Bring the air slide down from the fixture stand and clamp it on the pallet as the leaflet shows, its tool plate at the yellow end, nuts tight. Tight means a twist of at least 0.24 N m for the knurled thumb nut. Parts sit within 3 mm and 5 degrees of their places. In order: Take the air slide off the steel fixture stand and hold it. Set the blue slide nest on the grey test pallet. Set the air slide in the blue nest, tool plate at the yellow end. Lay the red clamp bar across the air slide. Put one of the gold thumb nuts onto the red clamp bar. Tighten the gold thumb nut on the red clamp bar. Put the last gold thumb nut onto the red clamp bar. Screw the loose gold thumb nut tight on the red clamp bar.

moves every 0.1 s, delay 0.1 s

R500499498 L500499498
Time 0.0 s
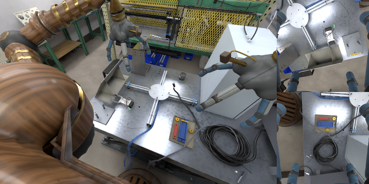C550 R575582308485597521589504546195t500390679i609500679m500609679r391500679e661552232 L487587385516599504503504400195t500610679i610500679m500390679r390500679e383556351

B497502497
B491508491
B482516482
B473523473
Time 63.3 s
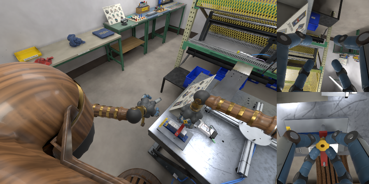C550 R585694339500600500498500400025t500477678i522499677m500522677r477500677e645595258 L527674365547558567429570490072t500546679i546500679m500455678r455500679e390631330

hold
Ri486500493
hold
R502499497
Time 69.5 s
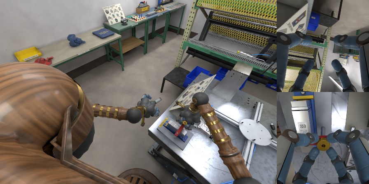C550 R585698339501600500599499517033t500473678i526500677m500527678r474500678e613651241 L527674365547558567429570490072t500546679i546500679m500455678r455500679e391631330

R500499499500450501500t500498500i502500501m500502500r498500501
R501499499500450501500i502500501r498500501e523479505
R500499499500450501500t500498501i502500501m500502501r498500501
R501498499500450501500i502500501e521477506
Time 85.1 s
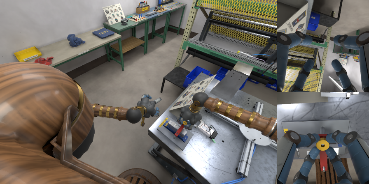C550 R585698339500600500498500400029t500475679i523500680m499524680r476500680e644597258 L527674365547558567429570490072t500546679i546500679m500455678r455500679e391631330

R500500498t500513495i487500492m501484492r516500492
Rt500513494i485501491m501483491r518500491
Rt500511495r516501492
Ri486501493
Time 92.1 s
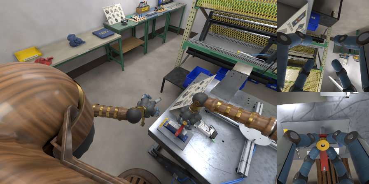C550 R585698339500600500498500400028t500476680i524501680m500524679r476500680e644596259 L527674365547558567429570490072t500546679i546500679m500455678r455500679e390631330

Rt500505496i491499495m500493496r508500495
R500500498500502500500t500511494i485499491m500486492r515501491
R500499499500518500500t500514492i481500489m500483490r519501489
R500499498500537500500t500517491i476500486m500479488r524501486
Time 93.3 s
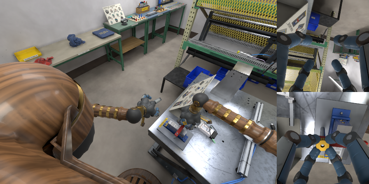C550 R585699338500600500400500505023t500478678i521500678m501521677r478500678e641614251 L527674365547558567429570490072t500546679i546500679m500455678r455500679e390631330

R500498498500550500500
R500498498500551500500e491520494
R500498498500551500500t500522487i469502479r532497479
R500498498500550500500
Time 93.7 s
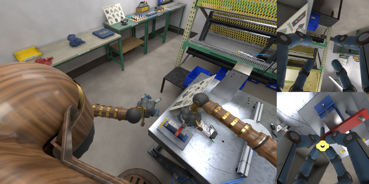C550 R585699338500600500432500573023t500478678i521500678m500521677r478501678e637623248 L527674365547558567429570490072t500546679i546500679m500455678r455500679e390631330

R500498498500550500500e487522495
R500498498500550499500
R500498498500550499500
R500498498500550500500e484521495
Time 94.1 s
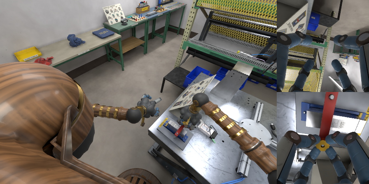C550 R585699338500600500501500600023t500479678i521500678m500522678r478500678e631634245 L527674365547558567429570490072t500546679i546500679m500455678r455500679e390631330

R500498498500535500500
R500498497500515500500
hold
hold
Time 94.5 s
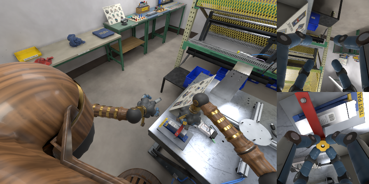C550 R585699338500600500534500594023t500479678i521501678m500522678r478501678e628638243 L527674365547558567429570490072t500546679i546500679m500455678r455500679e391631330

R500498498500512500500
R500498498500525500500
R500498498500531500500
R500498498500531500500i468501479r532496479e488511499
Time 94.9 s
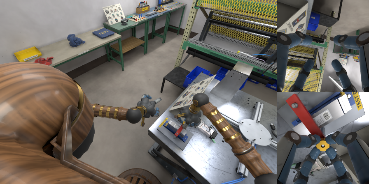C550 R585699339500600500561500579023t500479678i521501678m501522678r478500678e624642242 L527674365547558567429570490072t500546679i546500679m500455678r455500679e391631330

R500498498500531500500
R500498498500531499500
R500498497500532499500e487511500
R500498497500532500500
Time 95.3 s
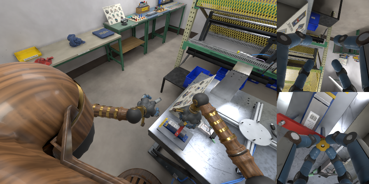C550 R585699338500600500591500542023t500479678i521501678m501522678r478500678e619648241 L527674365547558567429570490072t500546679i546500679m500455678r455500679e391631330

R500498498500531500500
R500498498500531500500e487509500
R500498497500531500500
R500498497500531500500t500521487i468502478m497470481
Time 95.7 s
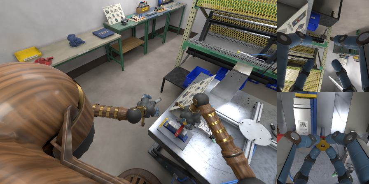C550 R585699338499600500600501496023t500479678i522500678m502522677r479500678e612652240 L527674365547558567429570490072t500546679i546500679m500455678r455500679e391631330

R500498498500531499500
R500498498500531499500e487507501
R500498498500532500500
R500498498500530500500i467504478m494471481r531495479
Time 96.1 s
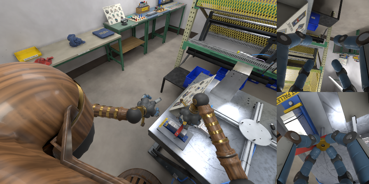C550 R585699338499600500587500451023t500479678i522498678m504521677r479502678e606657240 L527674365547558567429570490072t500546679i546500679m500455678r455500679e391631330

R500498498500518499500
R500498498500506499500i467508478m491471481r530492479
hold
Ri467509477m490471481r530490479
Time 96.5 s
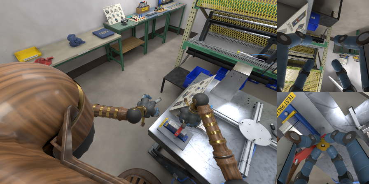C550 R585699338500600500578500437023t500479678i522497678m504521677r479503677e603658240 L527674365547558567429570490072t500546679i546500679m500455678r455500679e391631330

R500499498
hold
Ri467510477m489471481r530489479
hold
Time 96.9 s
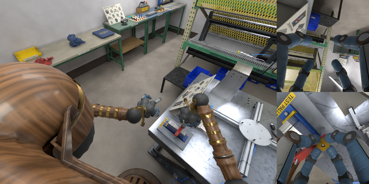C550 R585699339500600500578500438023t500479678i522497678m503521677r479502677e603658240 L527674365547558567429570490072t500546679i546500679m500455678r455500679e391631330

Rt500518489i471508481m492474484r527491482
R500498498500502500500t500508496i487504494m497489495r512497494
R500497498500503500500t500499500i500499500m502500500r500501500
R500497498500487500500t500499500i501500500m501501500r499501500
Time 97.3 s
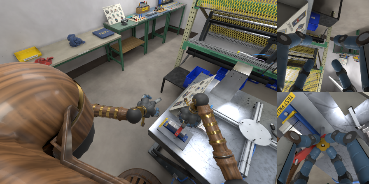C550 R585699338500600500577500436025t500477678i523497679m503522678r478501678e603658240 L527674365547558567429570490072t500546679i546500679m500455678r455500679e391631330

R501497499500465500500t500499499i501500499m500502499r498501499e517489503
R501498499500454500500t500499499i501500499m500502499
R501499499500453501500t500496500i503500499m500504500r496500500e523485503
R500499499500454501500t500495501i505501500m499505501r495499501
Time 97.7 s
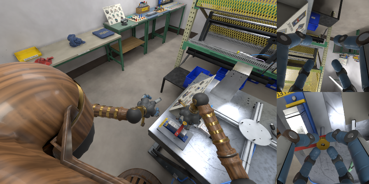C550 R585698339500600500600500492031t500475678i525497678m503525677r476502677e611653241 L527674365547558567429570490072t500546679i546500679m500455678r455500679e391631330

R500499498500454500500t500496501i505502500m498504501e523483504
R500499498500454501500m498502501r497499501
R501498499500455501500t500501500i499502500m498499500r500499500
R500499499500463501500t500507500i492501500m498493500r507499500e517483505
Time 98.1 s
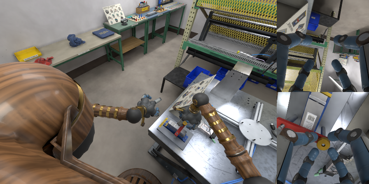C550 R585698339500600500581500558038t500471679i530499679m501529679r472501678e620646242 L527674365547558567429570490072t500546679i546500679m500455678r455500679e391631330

R500500499500473500500t500504500i496501500m499497500r502499500
R501500498500484500500t500508496i489500495m500488495r512500495
R500500498500493501500t500502500i498500500m500499500r502500500
R500499499500499501500t500503501i501500501m500501500r500500501
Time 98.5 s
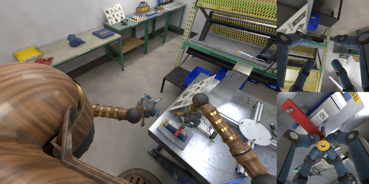C550 R585699338500600500562500578027t500477677i524500678m500524678r477500677e624643242 L527674365547558567429570490072t500546679i546500679m500455678r455500679e391631330

Rt500505498i491500496m500490495r508500496
R500500498500501500500t500514491i477500487m500477487r522500487
Rt500514490m500476486r523500486
Rt500514491i478500487m500476486
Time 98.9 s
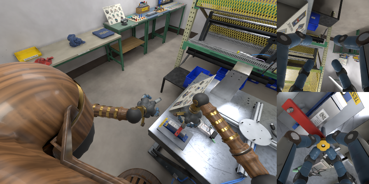C550 R585699338500600500563500578024t500479677i522499677m500523677r478500677e624643242 L527674365547558567429570490072t500546679i546500679m500455678r455500679e391631330

Rt500516491i475501485m500473484r525500485
R500498499500501500500t500519488i471501481m499469480r529500481
R500498499500508500500
R500499499500517500500
R500499499500522500500i471502482m498470481r529499481
